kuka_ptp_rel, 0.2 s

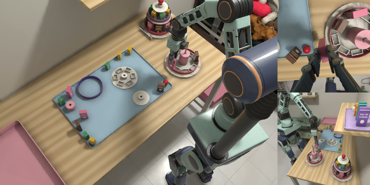R joints 8 35 11 111 -11 35 -15, 488 7 163, 0 0 -100, 43 -90 0, 18. Torso joints 441. Base. Camera -231 583 1374, 44 -22 -87, -43 -90 2

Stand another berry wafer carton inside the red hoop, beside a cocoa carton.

PTP_REL {A1 3.13, A2 2.33, A3 -0.52, A4 -1.03, A5 -0.46, A6 -1.30, A7 -3.28}
GRIP(16.8)
